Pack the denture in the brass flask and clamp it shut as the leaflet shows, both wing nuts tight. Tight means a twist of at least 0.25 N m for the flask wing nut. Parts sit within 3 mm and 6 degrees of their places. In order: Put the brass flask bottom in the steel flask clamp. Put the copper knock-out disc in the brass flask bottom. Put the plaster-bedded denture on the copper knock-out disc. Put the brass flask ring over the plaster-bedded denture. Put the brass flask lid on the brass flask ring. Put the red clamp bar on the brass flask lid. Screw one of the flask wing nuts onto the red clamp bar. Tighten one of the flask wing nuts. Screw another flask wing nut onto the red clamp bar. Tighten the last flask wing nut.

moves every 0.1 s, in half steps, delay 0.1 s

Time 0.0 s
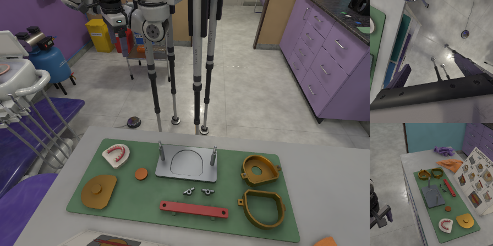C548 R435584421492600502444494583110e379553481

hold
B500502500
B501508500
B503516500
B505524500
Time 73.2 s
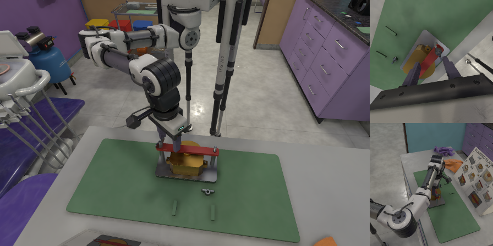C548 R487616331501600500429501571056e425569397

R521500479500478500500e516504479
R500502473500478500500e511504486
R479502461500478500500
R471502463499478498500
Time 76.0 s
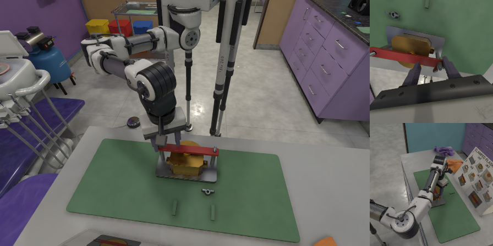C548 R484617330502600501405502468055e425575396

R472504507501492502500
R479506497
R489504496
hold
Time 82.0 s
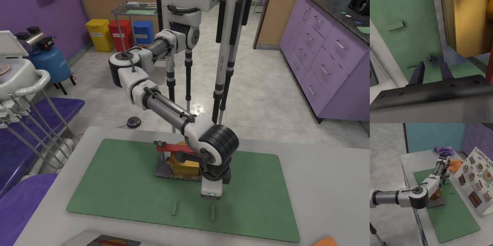C548 R515639304501600500513499599035e454577371

R500522500
R500508500
hold
R500500500500500500473
hold
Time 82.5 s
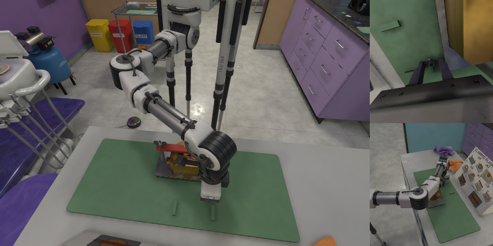C548 R515643304501600501513499599035e454579370

hold
hold
hold
hold
hold
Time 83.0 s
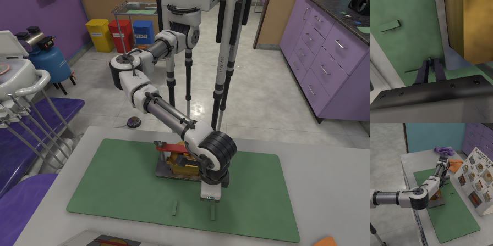C548 R515643304501600501513499599016e454578370

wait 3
R500476504500488500500
R501448511500474500500
R503420525500456500500e487458511
R508406540500444500500e485450514
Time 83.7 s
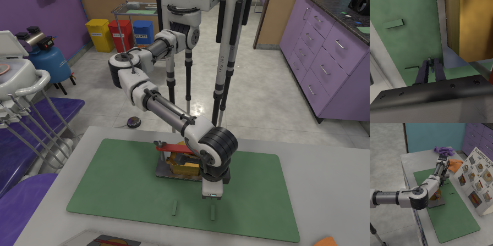C548 R515638305501600501505499600015e453576371

R512398552500438500500e482450518
R513400558500436500500e481454520
R514414565502426499500e479462521
R515436568502420499500e480476519
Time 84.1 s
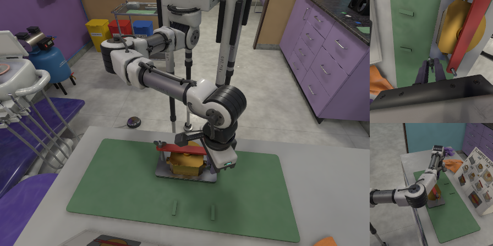C548 R517618314501600500463500593016e450566375

R514470556502432499500
R509500538500450500500
R505510520502472499500
R502508508502488499500
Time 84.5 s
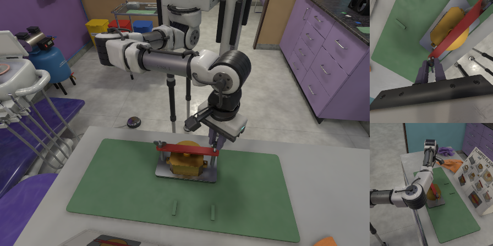C548 R520610326501600500425501566015e446564377

R501502502500496500500
hold
hold
hold
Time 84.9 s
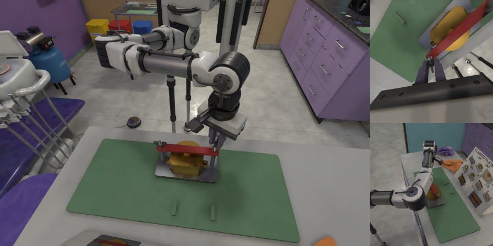C548 R520611327501600501421501561015e446565377

R500502500
R500506500
R500510500
R500512500
R500512500
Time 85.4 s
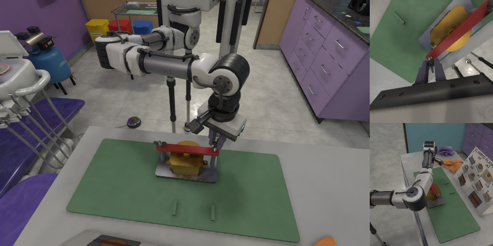C548 R520612327502600501421501561015e446566377

R500512500
R500512500
R500514500
R500512500
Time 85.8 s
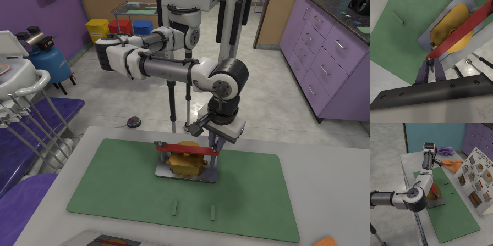C548 R520615327502600501421501561015e445567377

R500512500
R500512500e500498500
R500512500
R500508500500504500500
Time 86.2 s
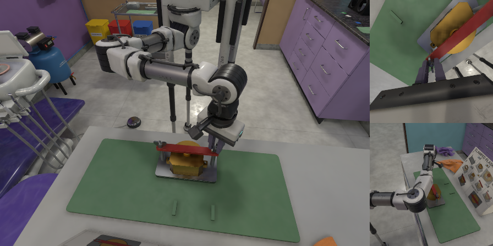C548 R520617327502600501421501561015e445568377

R500504500500512500500
R499502498500534500500
R499502498500566500500e501490502
R499502498501592502500
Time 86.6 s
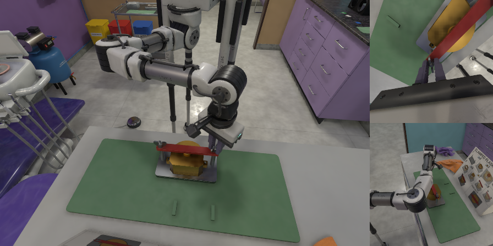C548 R520618327502600501432501573015e445568377

R499502498501606502500e500480504
R499502498500612500500
R500502500500614500500e502480504
R500502500501610502500
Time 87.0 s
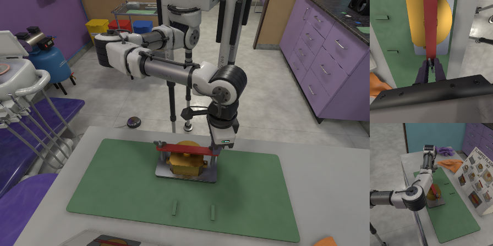C548 R520618327502600500500500600015e445565378

R500502500501604502500e503474505
R498502501502578499500
R498502501502540499500
hold
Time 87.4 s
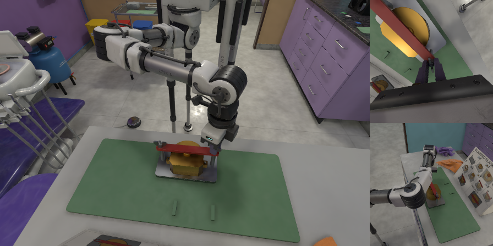C548 R520618327502600501560499580015e446560379

hold
R500502500500500500540
hold
hold
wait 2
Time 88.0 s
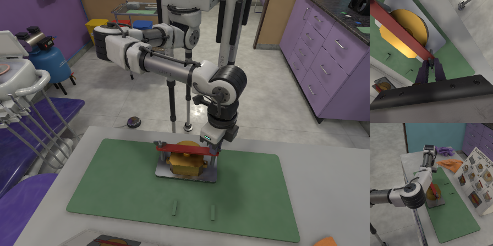C548 R520618327502600501561498579021e446560379

hold
hold
hold
R499498498500498500500
R498488487500490500500
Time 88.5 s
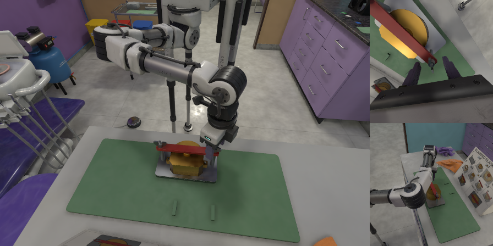C548 R520618327502600501561498579055e446561379

R500480473500482500500
R509484464500478500500
R517494461500478500500
R507500459500478500500
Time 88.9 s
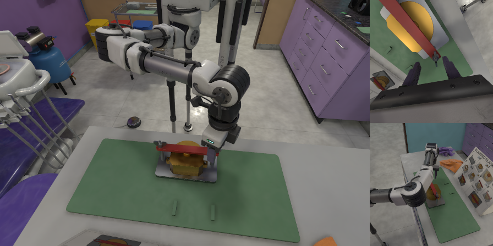C548 R521616322502600501553498585055e448561377

R494502461500478500500
R488502470498476501500e510502493
R482502482498476501500e500498500
R468500498498478501500e479502512
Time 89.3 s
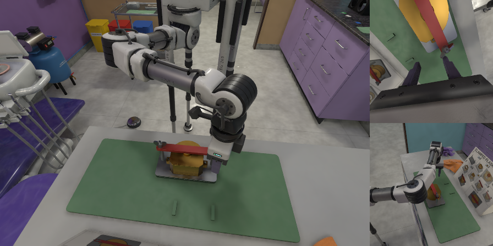C548 R521616315502600502538498593056e452563374

R452500512500478500500e462504523
R460500517500478500500e466502521
R480500519500476500500e477500516
R501502526500476500500
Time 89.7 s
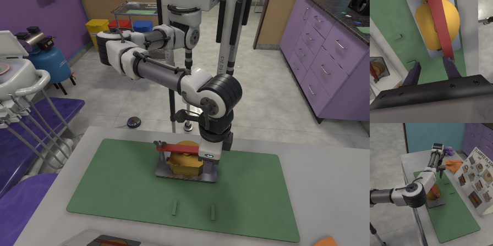C548 R513616316501600501523499597055e447563377

R509502536500476500500
R516500532500478500500
R522500523500478500500
R545500511500476500500
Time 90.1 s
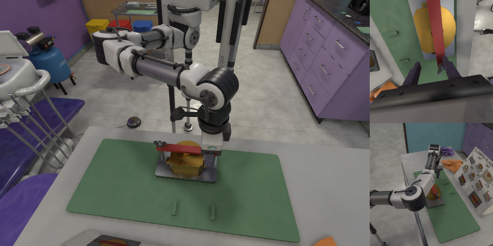C548 R514616322502600501506499600055e444563379

R561500506500476500500e539498475
R557500499500478500500e538494477
R538498491500478500500
R522500476500478500500
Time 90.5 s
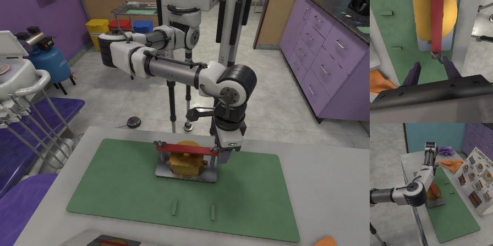C548 R524616323501600501489499599056e450563375

R516500465499478498500
R508500467499478498500
R497500475500478500500
R475502481500478500500
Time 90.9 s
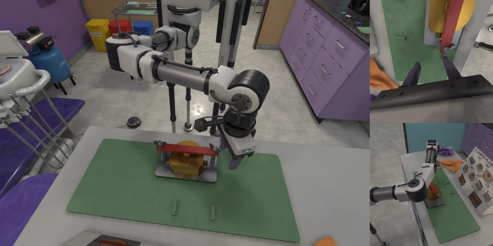C548 R528616318501600501474500596056e455565372

R457502481500478500500
R459502489500478500500
R471502501498476501500
R481500520498476501500e473496518
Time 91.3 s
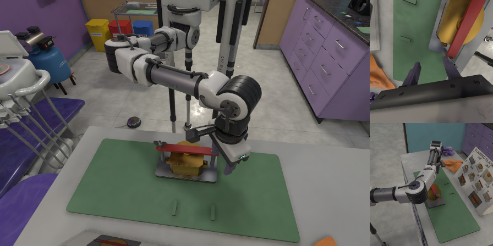C548 R522616314502600501459499591055e453566372

R483500533500478500500e471494518
R491500536500478500500
R504500531500476500500
R528500535501476502500
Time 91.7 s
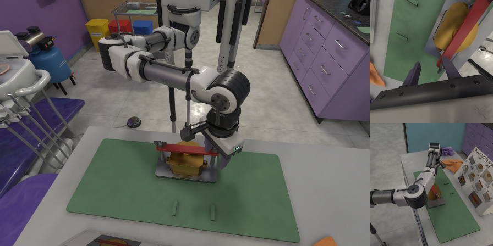C548 R519616319502600500444501583055e448566376

R547500542503478501500
R548498535502478499500
R536498516500478500500e519500489
R531500496500478500500e526498485
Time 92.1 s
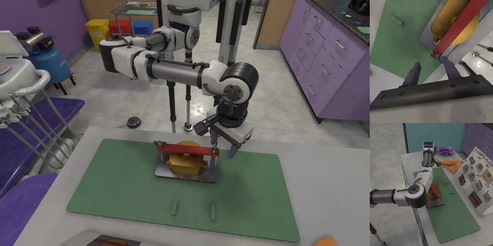C548 R526616326501600501431500573056e450567374

R534502483500476500500e532498482
R526500481499476498500
R515500480499478498500
R491500469499478498500
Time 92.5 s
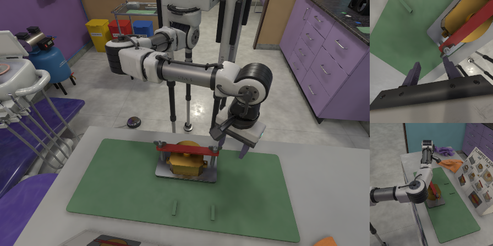C548 R532616324501600501420500560056e455566371

R477502458500478500500
R473502467500478500500
R477502485500478500500
R471500505500478500500e476496514
